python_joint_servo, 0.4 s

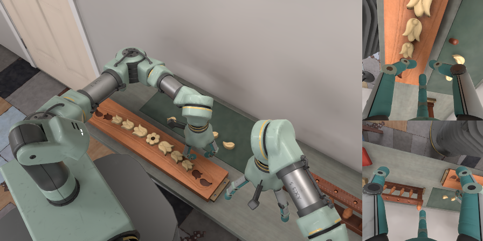R joints 98 42 -75 118 -124 132 120, 413 -183 251, 0 0 -100, 0 100 0, 142, tips 0 -82 147, 71 41 147, -71 41 147. L joints 76 28 -82 115 -141 119 107, 421 90 73, 0 1 -100, 47 88 0, 31, tips 0 24 146, 20 -11 146, -20 -12 146. Torso joints 262. Base. Camera 67 -439 1134, 29 51 -81, 82 -57 -7
right.servo_j([1.705, 0.731, -1.313, 2.057, -2.161, 2.307, 2.097])
right.gripper.move(0.142)
right.move_thumb(0.000, -0.082, 0.147)
right.move_index(0.071, 0.041, 0.147)
right.move_middle(-0.071, 0.041, 0.147)
left.servo_j([1.322, 0.492, -1.432, 2.010, -2.469, 2.079, 1.868])
left.gripper.move(0.031)
left.move_thumb(0.000, 0.024, 0.146)
left.move_index(0.020, -0.011, 0.146)
left.move_middle(-0.020, -0.012, 0.146)
torso.move(0.262)
base.move(0.000, 0.000, 0.000)

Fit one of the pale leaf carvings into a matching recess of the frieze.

right.servo_j([1.704, 0.731, -1.312, 2.058, -2.161, 2.306, 2.098])
left.servo_j([1.325, 0.368, -1.429, 1.553, -2.456, 1.978, 1.630])
left.gripper.move(0.032)
left.move_thumb(0.000, 0.025, 0.147)
left.move_index(0.021, -0.012, 0.147)
left.move_middle(-0.021, -0.012, 0.147)
